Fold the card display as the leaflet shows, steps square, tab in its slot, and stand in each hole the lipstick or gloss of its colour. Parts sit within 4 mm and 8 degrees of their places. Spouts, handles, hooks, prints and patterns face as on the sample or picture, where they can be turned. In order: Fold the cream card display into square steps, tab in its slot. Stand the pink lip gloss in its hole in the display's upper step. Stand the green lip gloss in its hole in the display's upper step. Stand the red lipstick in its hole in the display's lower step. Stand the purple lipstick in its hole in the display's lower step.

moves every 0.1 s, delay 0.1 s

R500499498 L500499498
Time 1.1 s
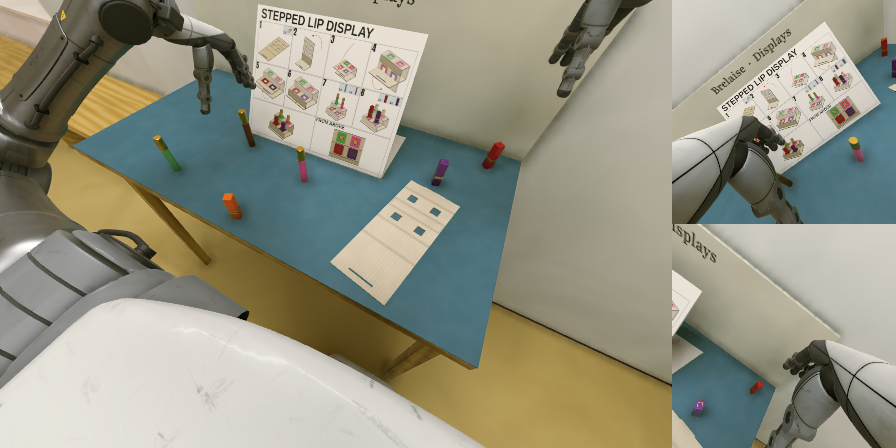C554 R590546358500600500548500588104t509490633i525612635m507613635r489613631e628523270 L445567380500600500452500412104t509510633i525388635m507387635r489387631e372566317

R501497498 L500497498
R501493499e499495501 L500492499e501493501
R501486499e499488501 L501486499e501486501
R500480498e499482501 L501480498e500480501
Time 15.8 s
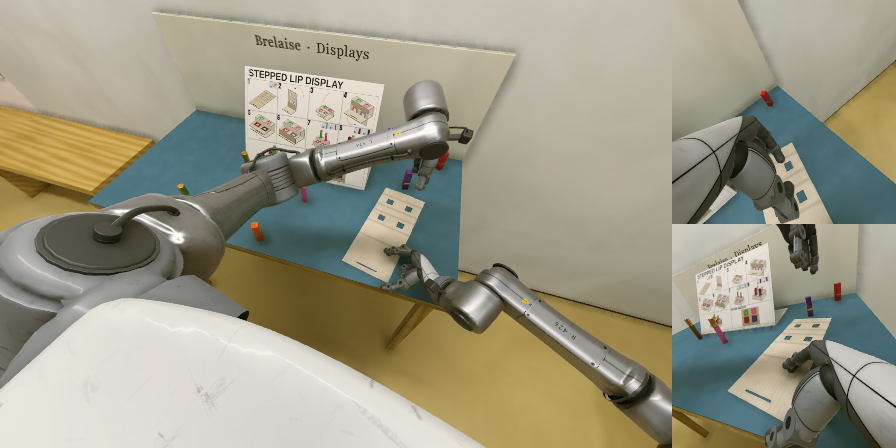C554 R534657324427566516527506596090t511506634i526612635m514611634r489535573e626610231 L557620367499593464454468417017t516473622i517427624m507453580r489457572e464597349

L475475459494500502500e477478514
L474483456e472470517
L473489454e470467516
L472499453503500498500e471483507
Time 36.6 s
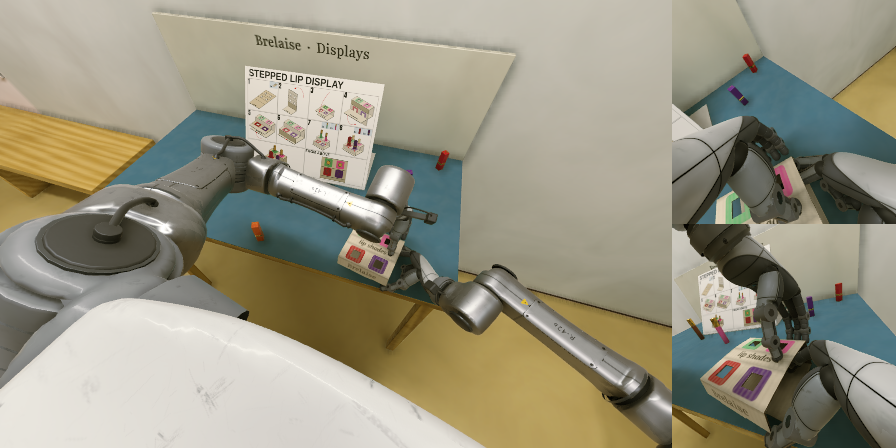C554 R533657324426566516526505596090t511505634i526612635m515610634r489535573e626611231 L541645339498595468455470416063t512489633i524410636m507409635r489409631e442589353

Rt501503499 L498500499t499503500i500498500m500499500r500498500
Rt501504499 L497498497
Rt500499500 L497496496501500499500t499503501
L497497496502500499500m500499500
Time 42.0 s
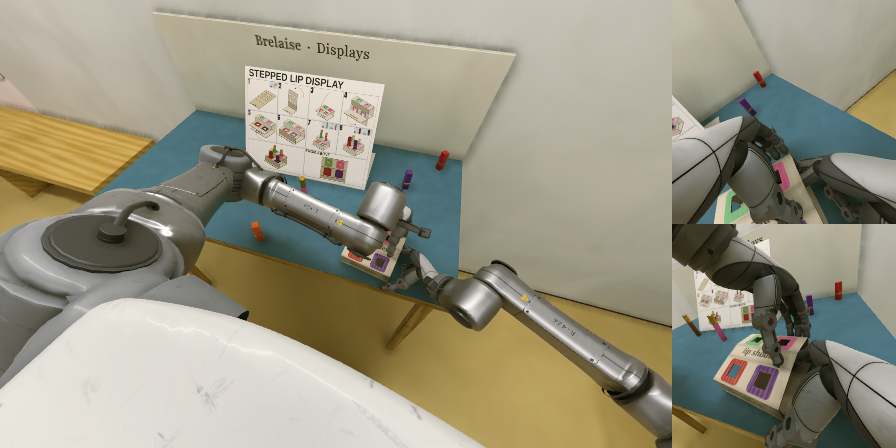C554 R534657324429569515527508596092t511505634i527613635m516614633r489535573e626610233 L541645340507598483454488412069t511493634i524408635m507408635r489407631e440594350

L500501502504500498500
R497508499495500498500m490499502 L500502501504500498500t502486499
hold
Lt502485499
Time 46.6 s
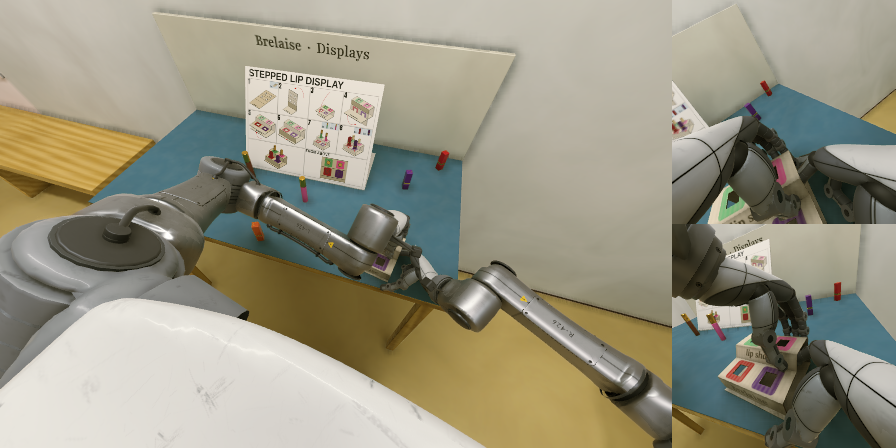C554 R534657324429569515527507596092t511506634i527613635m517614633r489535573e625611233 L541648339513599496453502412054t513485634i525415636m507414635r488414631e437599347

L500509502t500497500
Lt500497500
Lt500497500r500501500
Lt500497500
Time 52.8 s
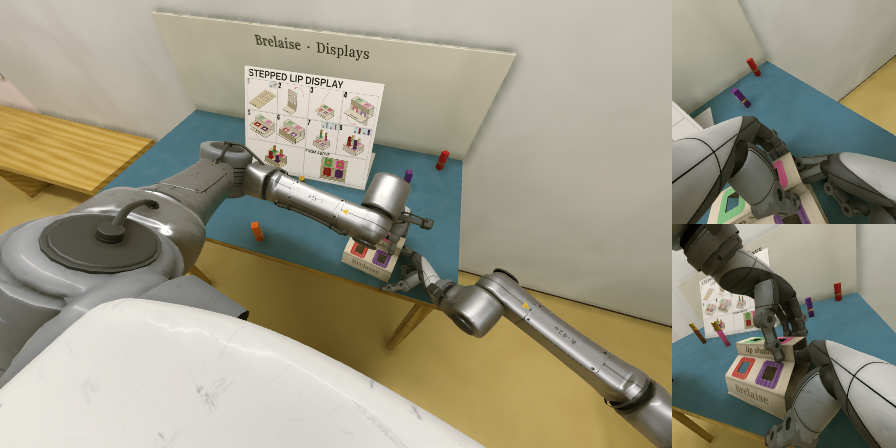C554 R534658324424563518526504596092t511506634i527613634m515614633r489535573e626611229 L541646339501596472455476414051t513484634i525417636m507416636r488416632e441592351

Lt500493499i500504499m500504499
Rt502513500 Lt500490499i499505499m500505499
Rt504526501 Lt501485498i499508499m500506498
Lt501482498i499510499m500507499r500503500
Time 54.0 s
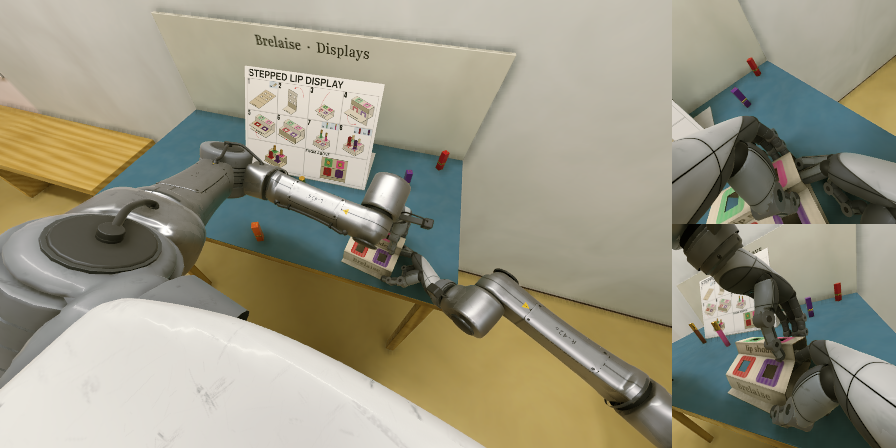C554 R534658323424563518526504596066t515531635i527613634m515614633r489535573e626611229 L541646339502596472455476414049t513482634i525417635m507416635r488416632e441592351

Lt499492499i499505499
Lt499490499i499506499m500505499r500503499
L500499500501500500500t500488499i499507499m499506499
L499500499504500498500t500487498i500508499
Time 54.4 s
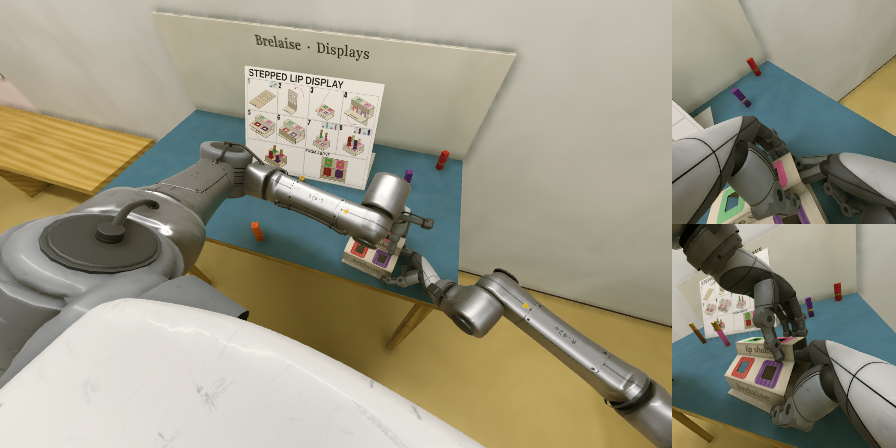C554 R534658324424563518526504596066t515531635i527613634m515614633r489535573e626611229 L541646339502596472455476414050t513483634i525417635m507416635r488416632e441592351

L498501497508500496500t500487498
L498502496509500495500t499488498m500506498
L498502496510500495500t499490499
L498502496510500495500t499492499i499507499
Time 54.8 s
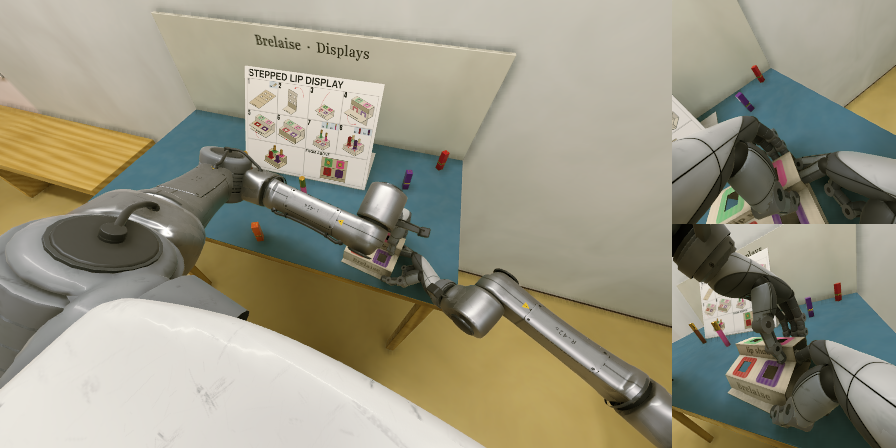C554 R534658323424563518526504596066t515531635i527613634m515614633r489535573e626611229 L541647339506598481454486412046t514480634i525418635m506417635r488417631e439595350

L498503496509500495500t498493499i499506499m500505499
L498503497508500496500t498494499i500505499e497507495
L498502498506500497500t498494499m500504499
L499501499t498494499
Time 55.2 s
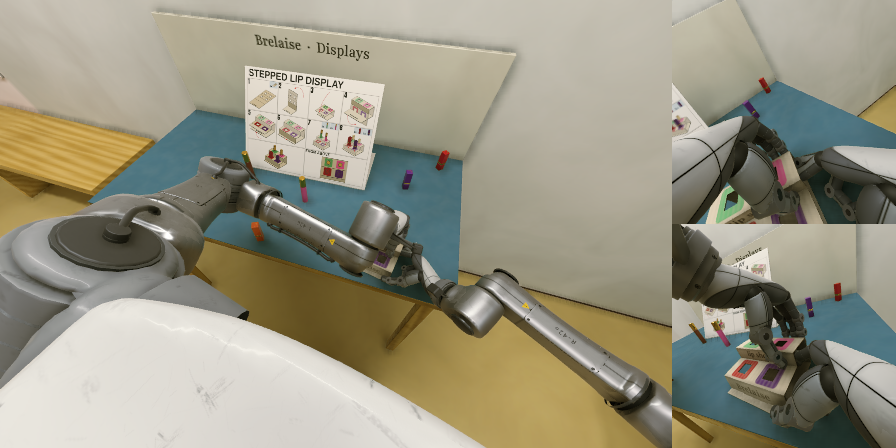C554 R534658324424563518526504596066t515531635i527613634m515614633r489535573e626611229 L540648339513599494453500411046t513481634i525418635m506418635r488417631e437599347

Lt498493499
L499501499501500500500t498492499
Lt498491499i499506499m500504499
Lt498491499
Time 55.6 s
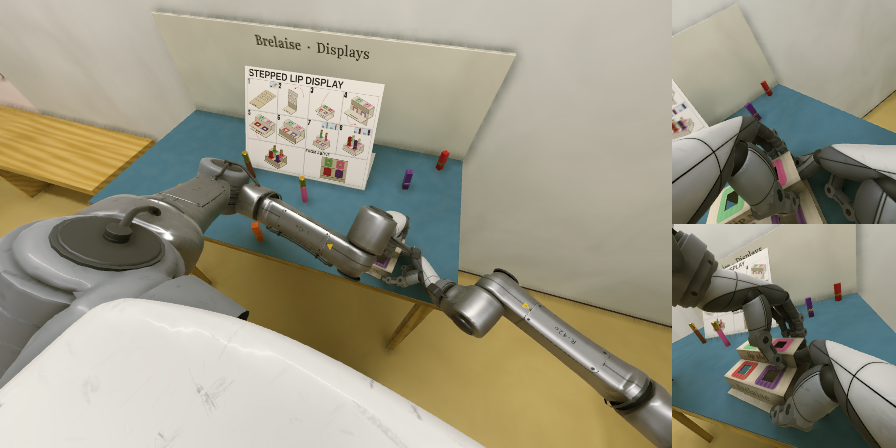C554 R534658324424563518526504596066t515531635i527613634m515614633r489535573e626611229 L540648338514599497454503412047t513481634i525418635m507418635r488418631e437600346

Lt498491499
L500501500t498491499
L500502501t498492499
Lt498492499i500505500
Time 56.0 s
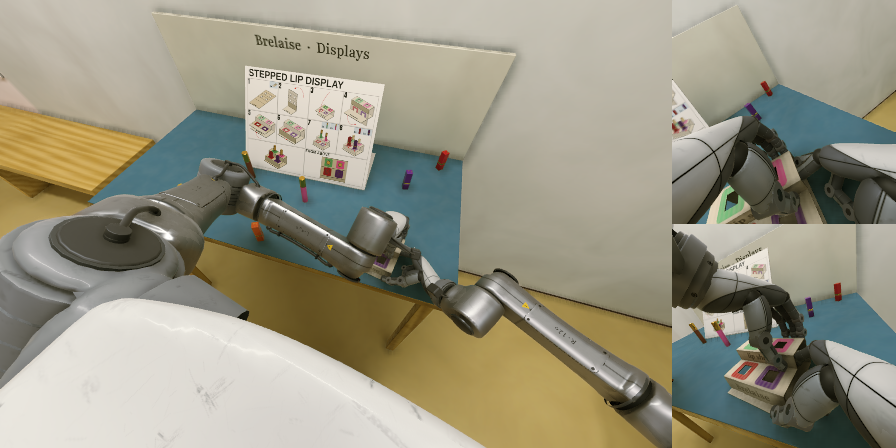C554 R534658324424563518526504596066t515531635i527613634m515614633r489535573e626611229 L540648339514599497453504412047t513482634i525419635m507418635r488418631e437600346

L499502500t498491499
Lt498491499
Lt497492499
Rt498485499 Lt497493499
Rt500500499 Lt497493499i500504499
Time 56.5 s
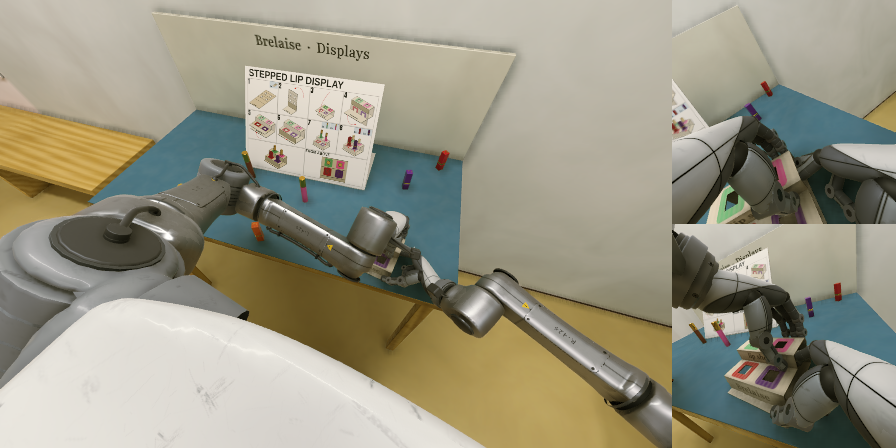C554 R534658324424563518526504596066t515531635i527613634m515614633r489535573e626611230 L541648339514599497453504412047t513482634i525419635m507418635r488418631e437600346

Rt502512500 Lt497494499
Lt497494499m500503499
Lt497493499
Rt502509498 Lt497491499i499505500
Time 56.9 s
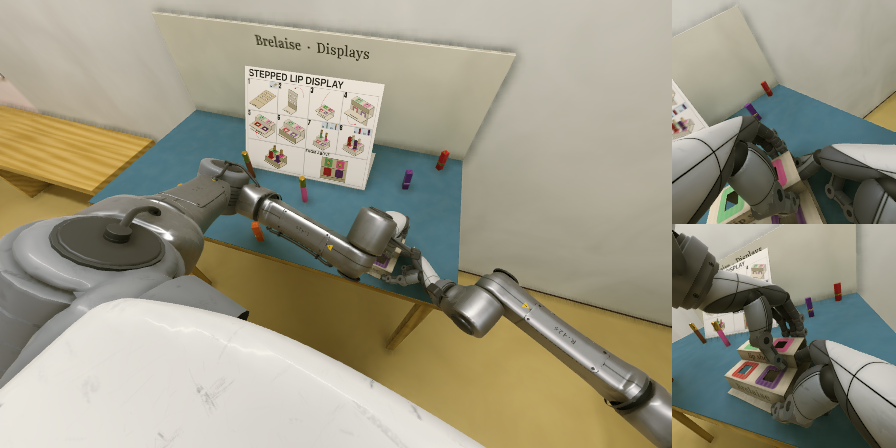C554 R534658324424563518526504596062t516535635i527613634m515615633r489535573e626611230 L540649339514599497454504412047t513482634i525418635m507418635r488418631e437600346

Rt502512497 Lt497490499i499506500m500504500
Lt497490498m500504499
Rt502508497 Lt497491499
Rt501505497 Lt497493499i500505499
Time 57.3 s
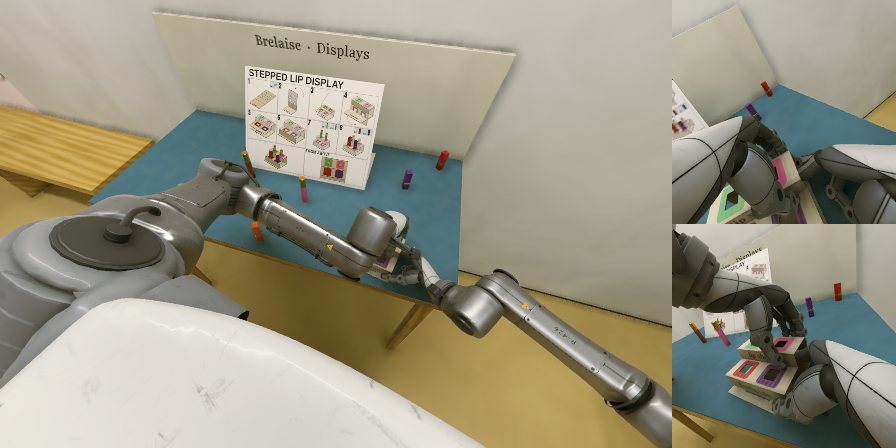C554 R534658324424563518526504596058t517540634i527613634m516615633r489535573e626611229 L541648339514599497453504412046t513481634i525418635m507418635r488418631e437600347

Rt501502498 Lt496494499i500504499
Lt496494499r500501500
Lt496494499m500503500
R500507499495500501500t501505500 Lt496493499i500506500m500504500
R500502498495500504500t502509498 Lt496492499
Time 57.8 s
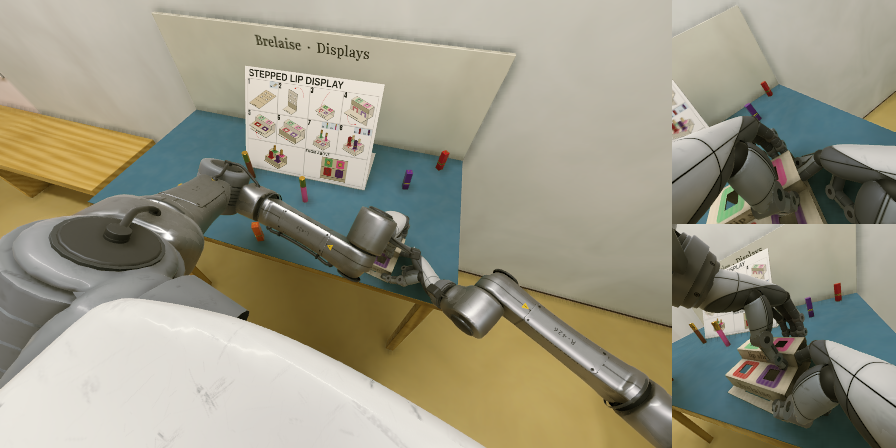C554 R534658324424562518526504596059t517539634i527613634m515615633r489535573e626611229 L541648339514599497453504412046t513481634i525418635m507418635r488418631e437600346

R502497496496500506500t503514496 Lt496493499m500504499
R505493494497500505500t503514495 Lt496493499i499504499
R508490492497500503500t502511495 Lt497495499m500502499
R515486489497500501500t501507497 Lt497495499i499503499
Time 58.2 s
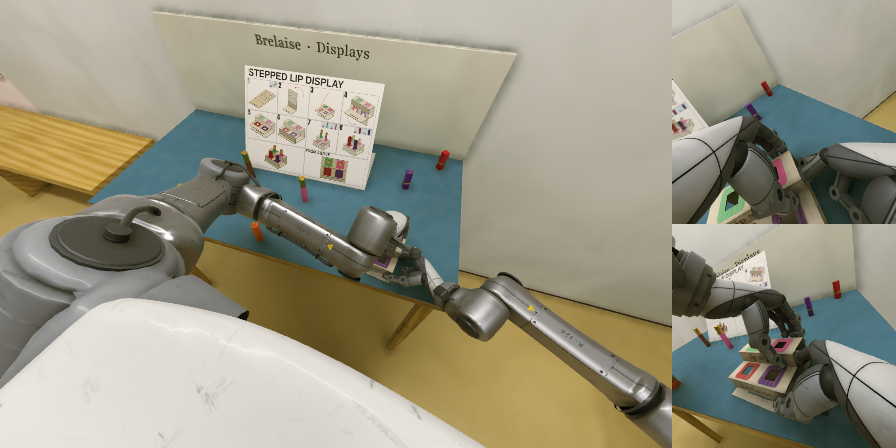C554 R535656321421558517526507596053t518544633i525613634m509615634r489535573e627609228 L541648338514599497454504411046t513481634i525418635m507418635r488418631e437600346

R522480487498500499500t499494502 Lt497495499i500505499m500503499
R529472485498500496500t498492502 Lt497492499i500507499m500504499
R530470484498500495500 Lt497490498m500505499r500502500
R519480490499500496500t499497501 Lt497489498i499507499
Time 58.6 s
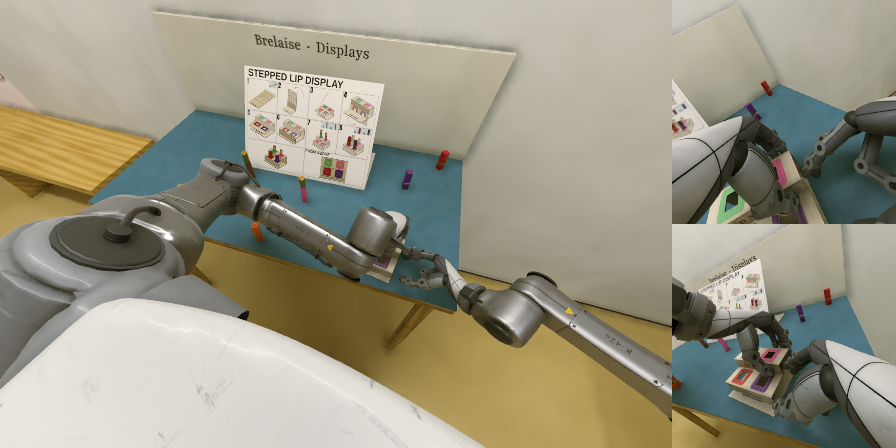C554 R545647316423561516526508596057t517540634i525613634m507613635r489535573e635600223 L540648338514599497454504411046t513481634i525419635m507418635r488418631e437600346

R506492496t500500501 Lt497489499
Rt500501500 Lt497490499i500506500
Lt497490499m500504500
Rt500501500 L499499500t497490499
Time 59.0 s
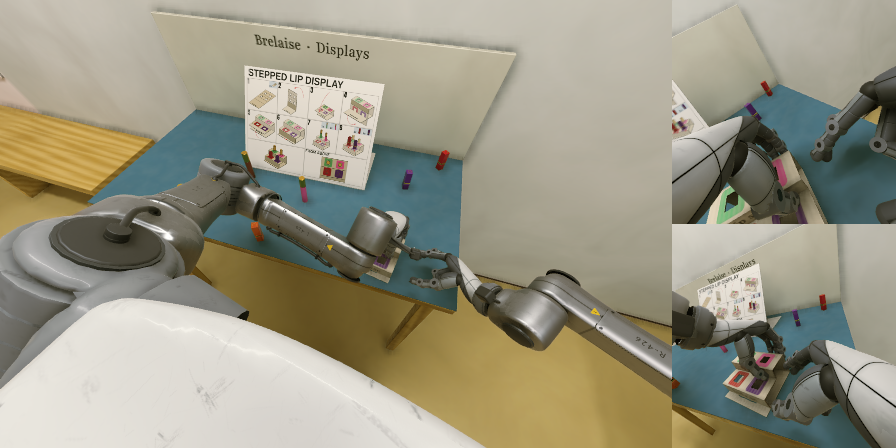C554 R548644314424563515526508596057t517539634i525613634m507613635r489535573e639594221 L540648338514599497454504412046t513481634i525419635m507419635r488419631e437600346

Lt497490498m500503499
Lt497489498
L499500499t497489498i499505499
Lt497489498
Lt496493499i500503500m500502500
R500500499501500500500 Lt497494499
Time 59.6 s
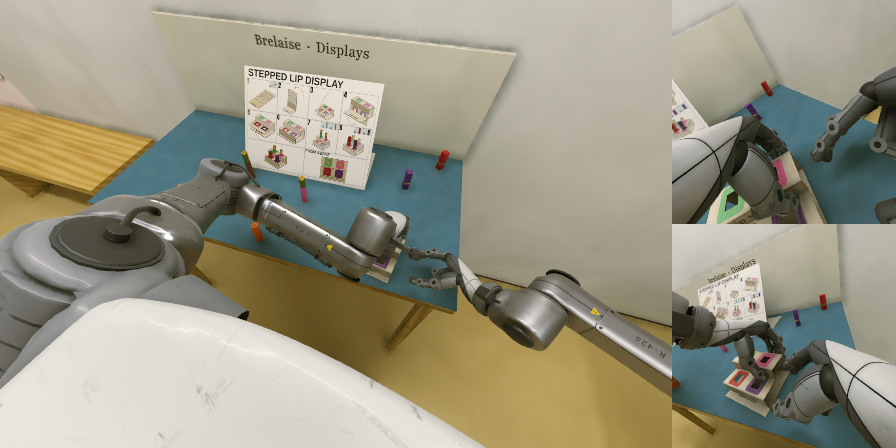C554 R548644314424563515526508596057t517540635i525613634m507613635r489535573e639593221 L540648338514599497453504412046t513482634i525419635m507419635r488419631e437600346

R500500499501500501500 Lt497494500i500502500
R500500499501500501500 Lt497495500m500502500r500501500
R500500500501500501500 Lt498495500m500501500
R500500500501500501500 Lt498496500i500501500
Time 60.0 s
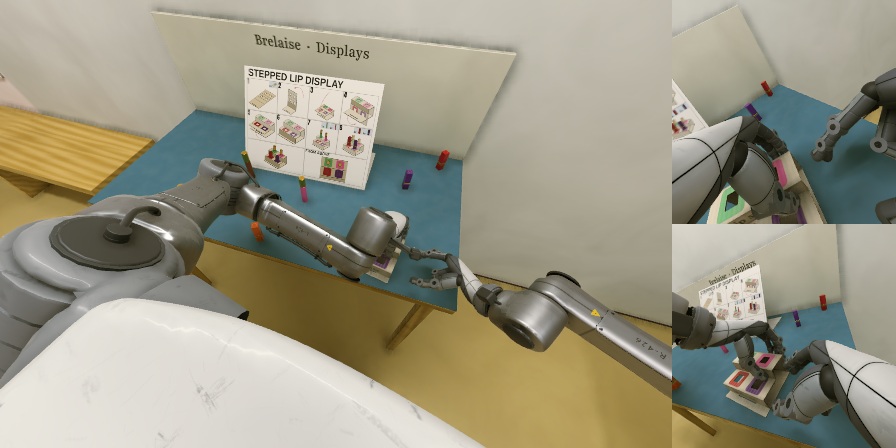C554 R548644314423562516526507596057t517540635i525613634m507613635r489535573e639593220 L540648338514599497454504412047t513482634i525419635m507419635r488419631e437600346

R500500499 Lt499497500
Lt499497500m499500500
Lt499498500i499500500
R499494499500500499500t498484499i500494501m500497500r499505528 Lt499498500r500501500
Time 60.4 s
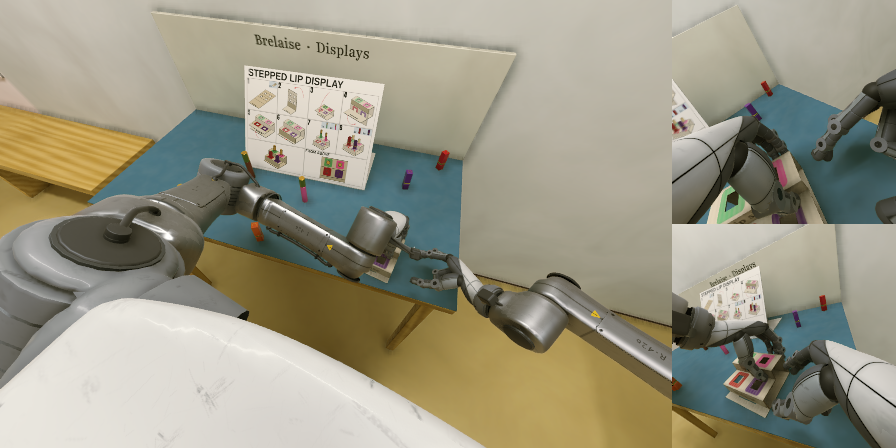C554 R549644314423562516526507596057t517540635i525613634m507613635r489535573e640593220 L540648338514599497454504412048t513483635i525419636m507418635r488419632e437600346

R499480499501501495500i500491501m500493500r499543559 L499498499t500499500i500501500m501500500r500501500
R498470499502502491500i500489500m500491500 L499496499t500501500i501500500r500499500
R497471499503502489500t499496500i500490500m500490500r500535523 L499495498i501499500m501499500
R496477499503501487500i500490500m500490500 L499493498t500501500r500498500
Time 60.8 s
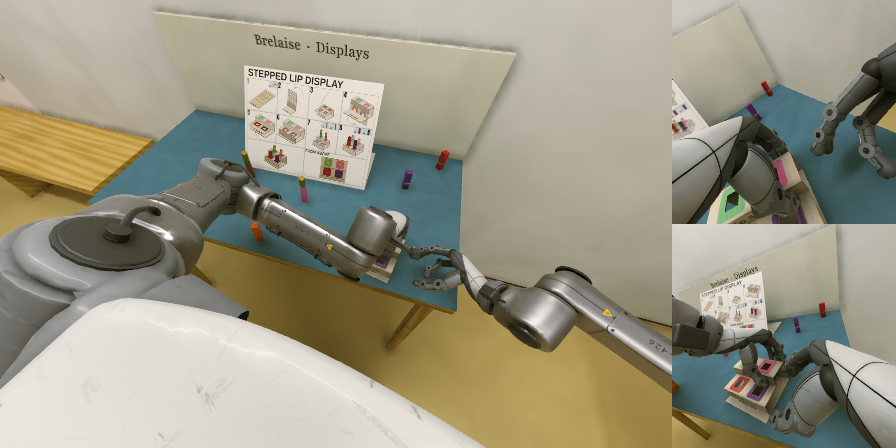C554 R549637314427566518528504596063t514525634i525603635m507606635r488568628e640593220 L540648338514599497453503412049t513483635i525418636m507418635r488418632e437599346

R497481499503501486500i500490500m500489500 L500491499t500501500i500498500m500498500r500498500
R497485499503502488500i500490500m500489500 L500487500t499504500i500496500m500496500r500496500
R498492499i500490500m500489500 L499479500i500494500m499495500r500494500
R499497499i500490500m500490500 L499471499501500500500t500502500e504485510
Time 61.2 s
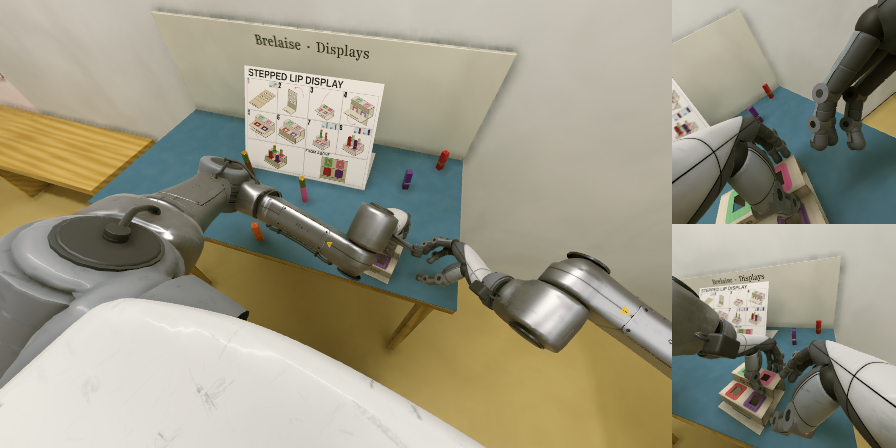C554 R549629314442578523530494595051t514524634i525589635m507592635r488578631e639593224 L540644338514599497454504412053t513485635i525416636m507416635r488416632e437598347

Ri500495500m500490500 L499467498504502499500i499498500e504483510
Ri500495500m500495500 L500469498505504498500e502486508
Rm500495500 L500482499e501492504
Rt500504499m499500500
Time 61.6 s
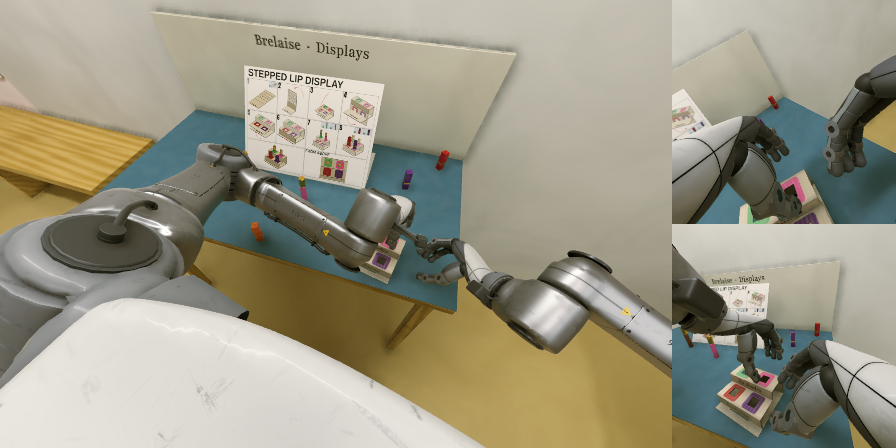C554 R548629314443578524530493595040t514524634i525580635m507580635r488578631e639593224 L540631338516599501451508413059t512487635i525412636m506412635r488411632e438592350

Rt500499500m500500501
Rm500499500 L499500499501500500500
Rt500498500
hold
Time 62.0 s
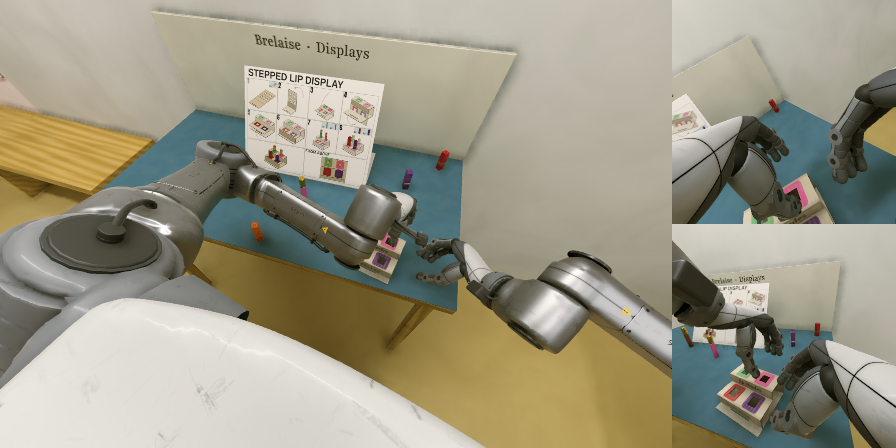C554 R548629314443578524530493595038t514524634i525578635m506578635r488578631e639593224 L540630338516599502451510414059t512487635i525412636m506412635r488411632e438592351

hold
hold
B501499504
B502495515
B504490528
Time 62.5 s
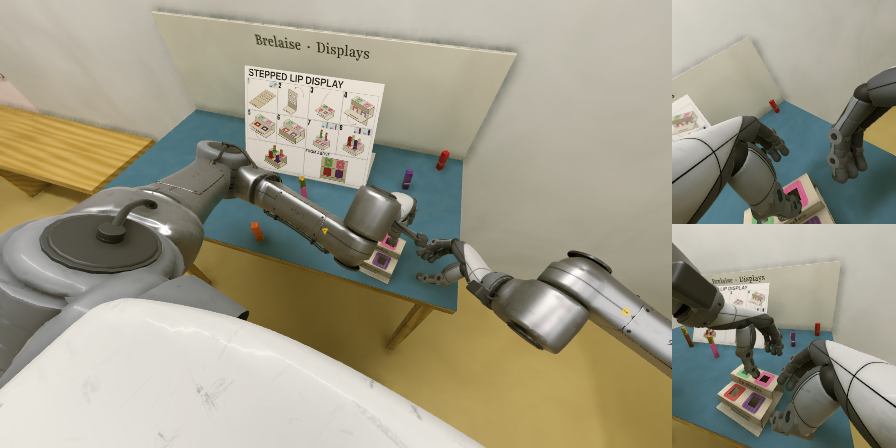C554 R548629314442578524530493595038t514524634i525578635m506578635r488578631e639593224 L540630338516599502451510414059t512487635i525412636m506412635r488411632e438592351

B507486541
B509483551
B510480560
B511478568
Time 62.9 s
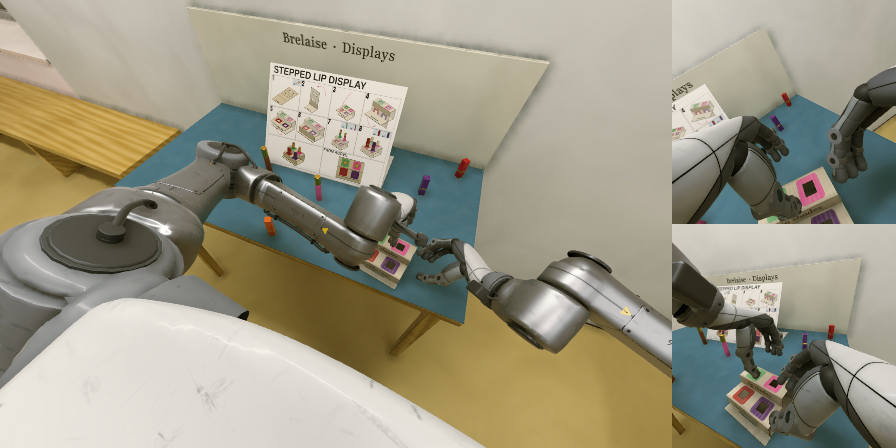C554 R549629314443578524530493595038t514524634i525578635m506578635r488578631e639593224 L540630338516599502451510414059t512487635i525412636m506412635r488411632e438592351

B512476574
B513475576
B513475576
B513476574
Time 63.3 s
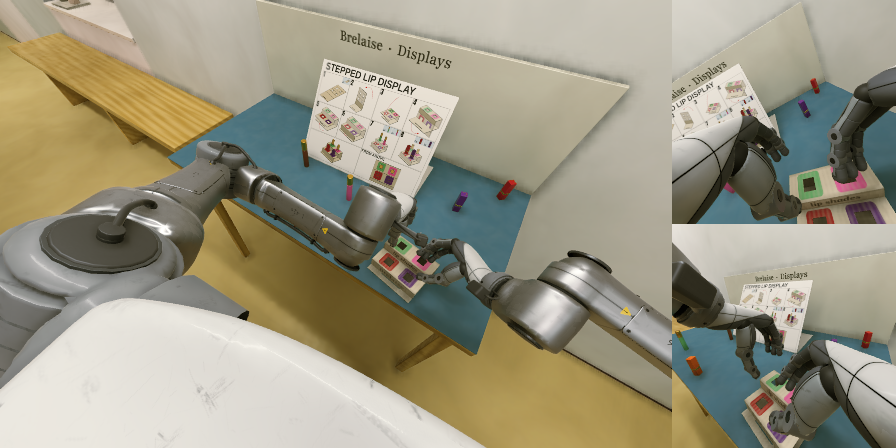C554 R549629314443578524530493595038t514524634i525578635m506578635r488578631e640593228 L540630338516599502451510414059t512487635i525412636m506412635r488411632e436592349

B512478568
R499499499500500499500 B510480561
B508483551
R498499499 B507486542
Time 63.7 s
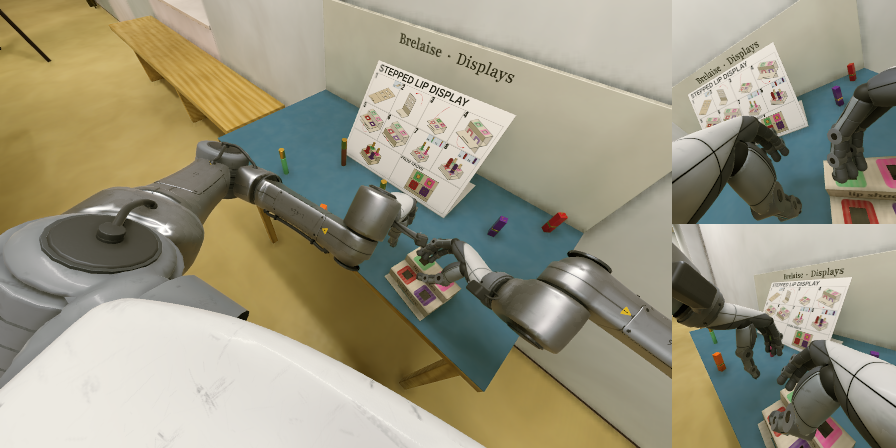C554 R548629314443579524530494595038t514524634i525578635m506578635r488578631e639593224 L540630338516599502451510414059t512487635i525412636m506412635r488411632e438592350

B505490529
B502495515
hold
hold
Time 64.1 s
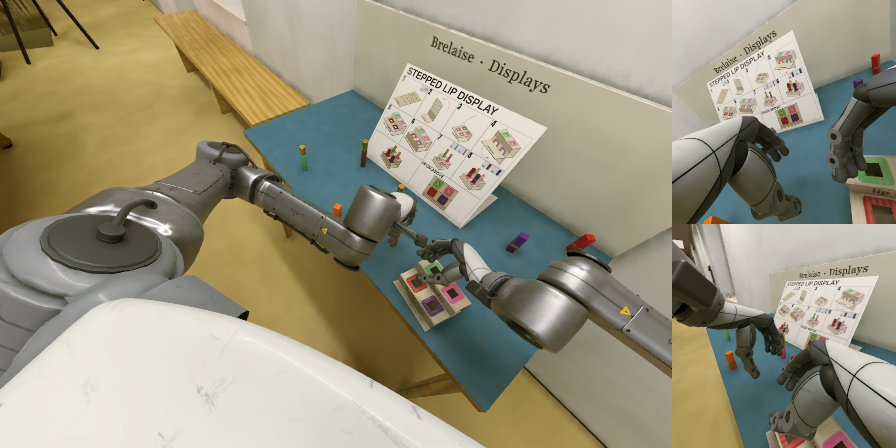C554 R548629314443579523530493595038t514524634i525578635m506578635r488578631e638593224 L540630338516599502451510414059t512487635i525412636m506412635r488411632e438592350

hold
hold
hold
R499497520500496495500 L486498518500501501500t501497500i500503500m500504500r500504500
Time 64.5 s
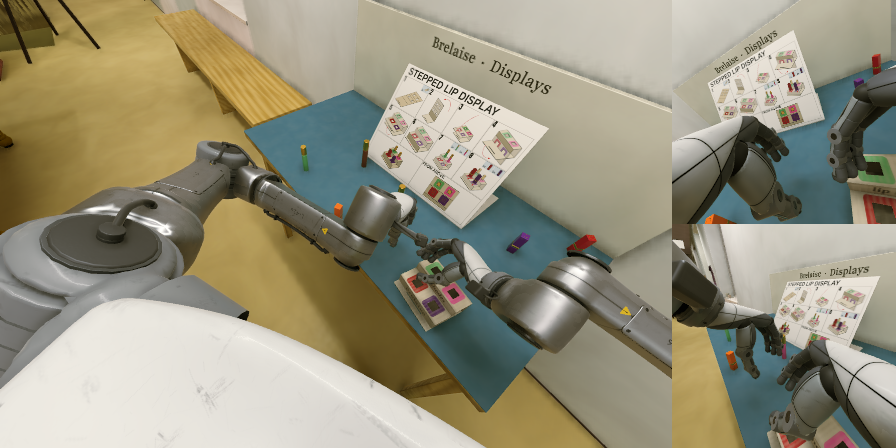C554 R549629314443579524530493595038t514524634i525578635m506578635r488578631e639593224 L540630338516599502451510414059t512487635i525412636m506412635r488411632e438592351

R498495541499491489500 L471496536500502501500t501494500i500507500m500507500r500507500
R497494552498489487500 L464496545500502501500t502491500i500509500m500505500r500510500e449468501
R497494552498490487500 L464496545500502501500t501496500i500505500m500505500r500505500e454466499
R499493549499490487500 L466495543500502501500t501496500i500504500m500505500r500504500e458467496
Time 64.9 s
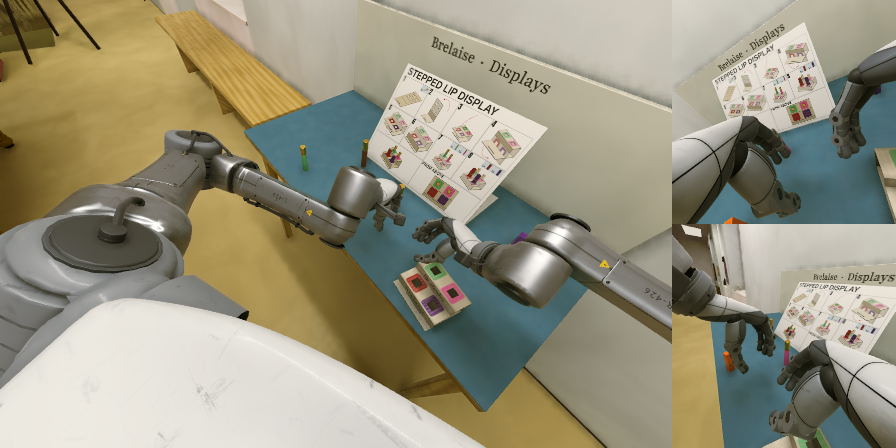C554 R549628331453587515517492598037t514524634i525578635m506578635r488578631e637583247 L529629353514599502448509415045t513480635i525419636m506418635r488419632e419580350

R499493547500490487500 L467495542500502501500t500498499m500501499
R499493548500490487500 L467495542500503502500t501492498i500505499m500501499
R499494548499490487500 L466496543t500498500i500501500m500501500
R499495548499490488500 L466496543501502501500t500497500i500502500
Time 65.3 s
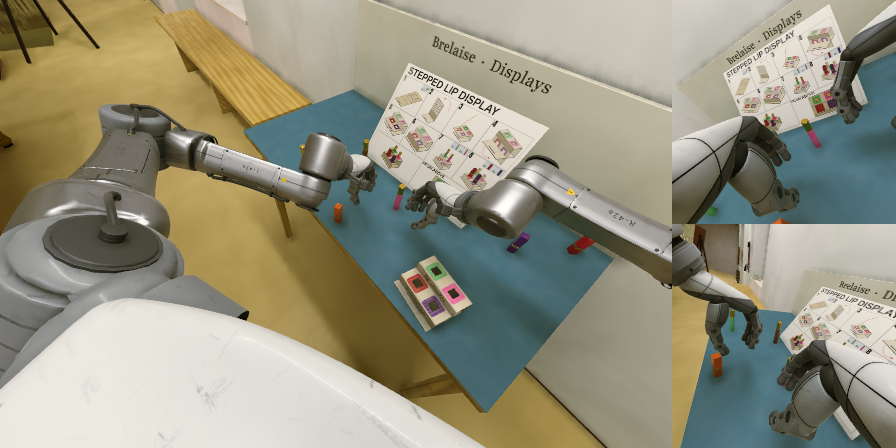C554 R549626350467594508502492600037t514524634i525578635m506578635r488578631e631574263 L516628370512599501445507417038t514476634i525423635m506421635r488422632e407569348

R499496547499490488500 L467496543501502502500t500502501i500499501m500500501e481475493
R499497545499490487500 L467495542500502502500i500499500m500501500e486474495
R499501541500490487500 L467495542500502502500e490477496
R499509532500490488500 L468495542501502501500e493481497
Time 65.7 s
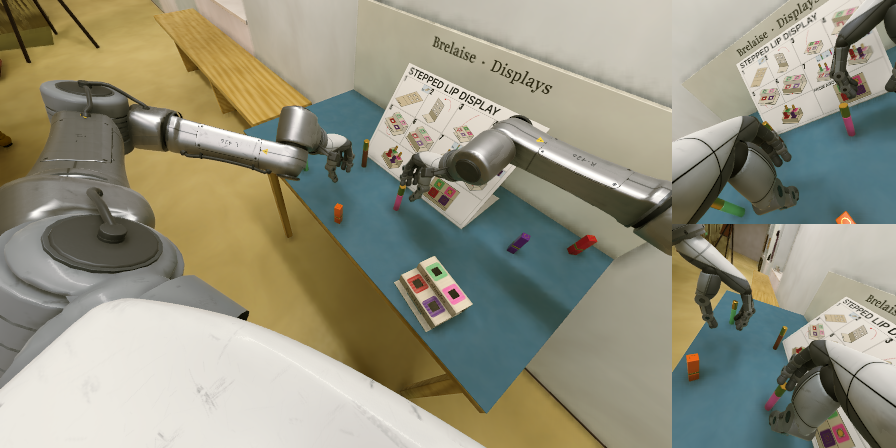C554 R549625370484599501485496599037t514524634i525578635m506578635r488578631e619565280 L502626389509600500442506419037t514476634i525423636m506422635r488422632e398558344

R500515522500491489500 L468495542501502501500
R500512510500494493500 L467495542500502502500
R500504501501498497500 L468495542500502502500
L469497540501502502500
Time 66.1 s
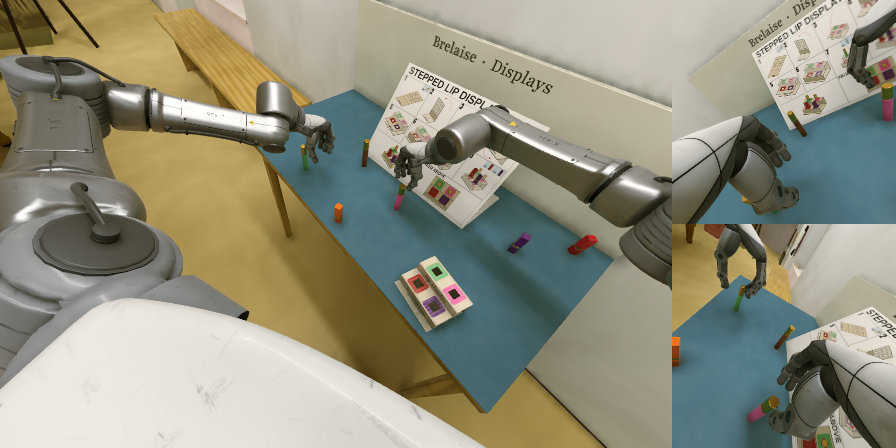C554 R549629381499600499472501596037t514524634i525578635m506578635r488578631e609564288 L487625408507600500439504421037t514476634i525423635m506423635r488422632e395550342

L471500537501503503500
L477508531501506505500
L484515522500508506500
L492512511
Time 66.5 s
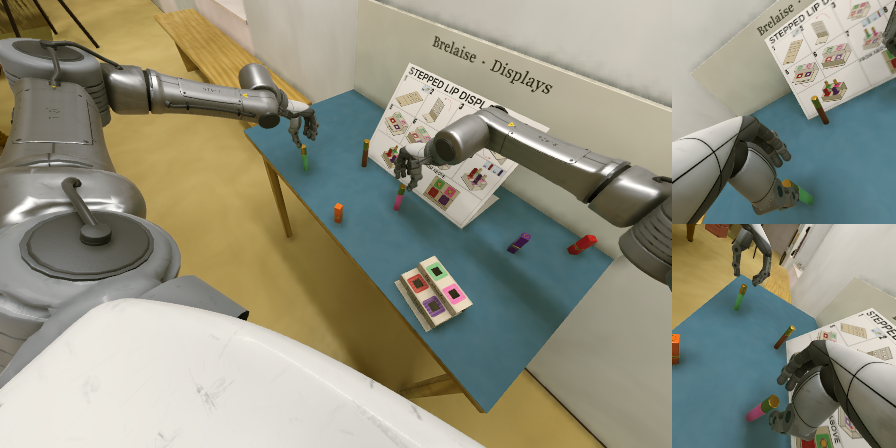C554 R549629381500600500472500596037t514524634i525578635m506578635r488578631e609564288 L475626425503600500435502424037t514476634i525423635m506423635r488422632e398546345

hold
hold
hold
hold
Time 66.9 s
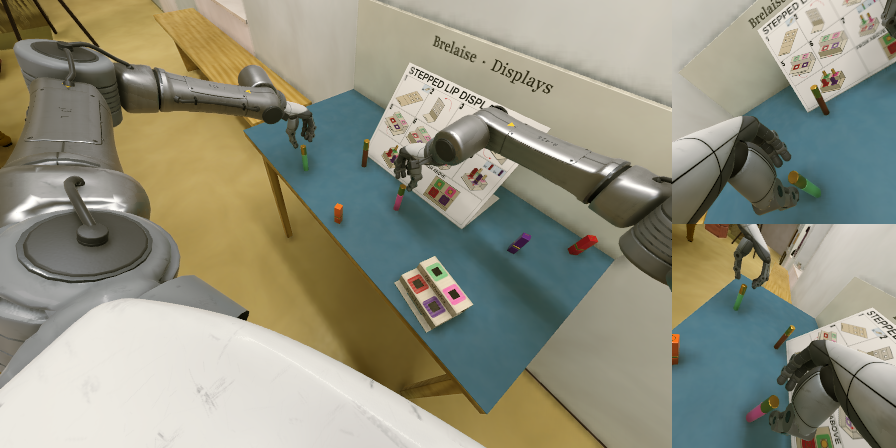C554 R549630381500600500472500596037t514524634i525578635m506578635r488578631e609564288 L472629427500600499431500427037t514476634i525423635m506423635r488422632e400547346

hold
R501499499 L501499498
hold
R501499498 L501498497
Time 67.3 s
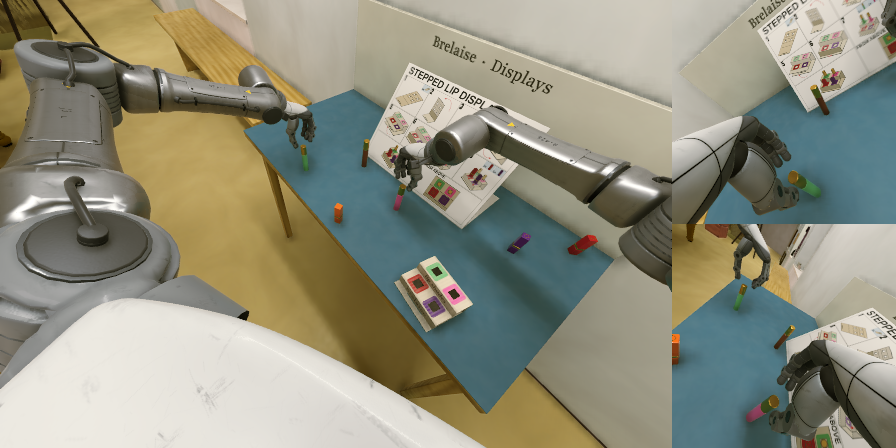C554 R549630381500600500472500596037t514524634i525578635m506578635r488578631e609564288 L472630427500600500431500427037t514476634i525423635m506423635r488422632e400547346

hold
R501499498
hold
R500503498t500502500i500497500m500497500r500497500 L500504499501501500500t501496500i500504500m500503500r500504500
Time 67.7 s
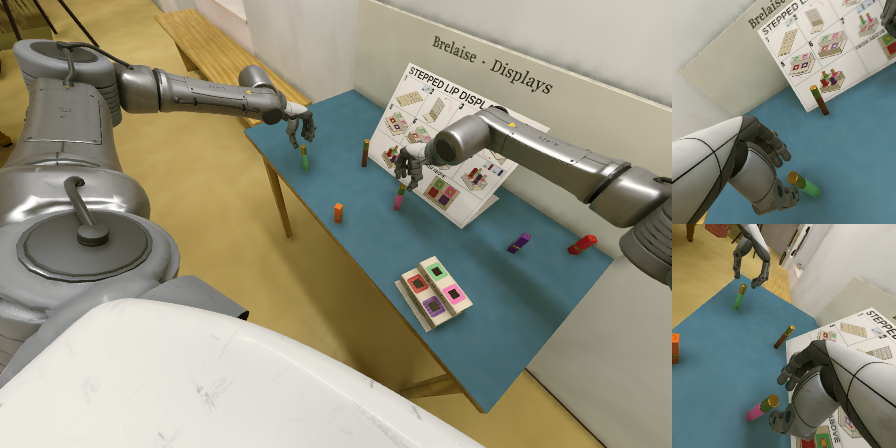C554 R550630381500600500472500596037t514524634i525578635m506578635r488578631e609564288 L473629427500600500431500427037t514476634i525423635m506423635r488422632e400547346

R499512498t501504500i500495500m500495500r500495500 L500513499t501494500i500505500m500505500r500506500
R499516498i500495500 L499517499i500505500r500506500
R500515498t500503500i500495500m500495500r500495500 L500514499t501495500i500505500m500505500r500506500
R500509498t500502501i500495500m500495500r500495500 L501509498t501496500i500505500m500505500r500506500
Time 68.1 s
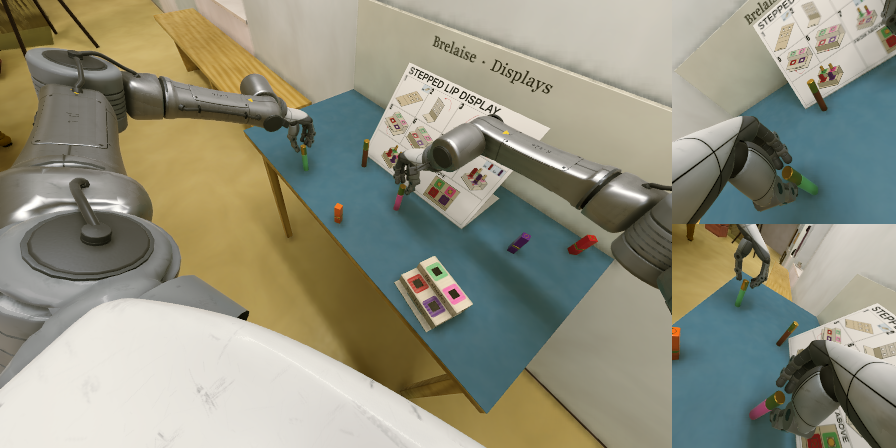C554 R549635381500600500472500596029t515528634i525573635m506573635r489573631e608566288 L472635428500600500431500428026t515470634i525428636m506428635r488428632e401550347

R500504498t500503500i500495500m500495500r500495500 Lt501496500i500505500m500505500r500506500
Rt501504500i500495500m500495500r500495500 L500500498t501496500i500506500m500505500r500506500
R500500498t501505500i500495500m500495500r500495500 Lt501496500i500506500m500505500r500506500
Ri500495500m500495500r500495500 L501500499t501496500i500506500m500505500r500506500
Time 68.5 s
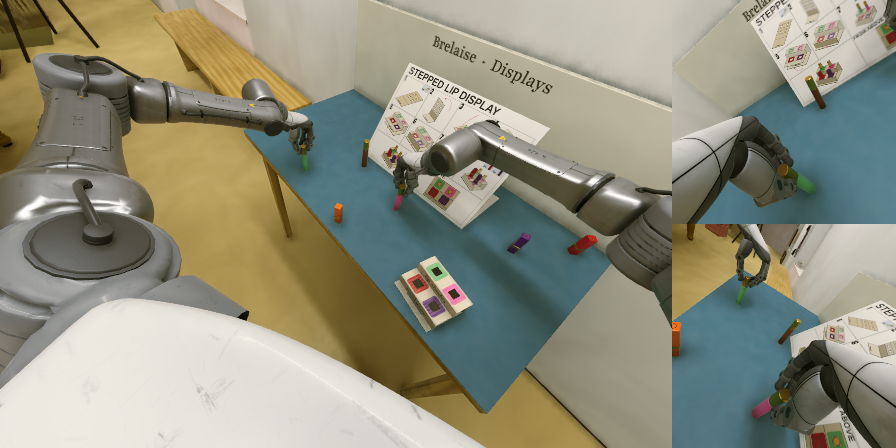C554 R549637381500600500472500596019t515531634i525566636m506566635r489567631e607568288 L472637427500600500431500428015t516466634i525434636m506434635r488436632e401552347

R501501499t501504500i500494500m500495500r500495500 L501501499t500501500i500500499m500505500r500506500
R501501499t500499500i500499500m500495500r500495500 Lm500505500r500506500
Rt500501500i500498499m500499500r500495500 L500502498t501491497i499506498m500500499r500502499
R500499498t501508498i499495498m500500499r500496500 L500499498t502483496i499510498m500501499
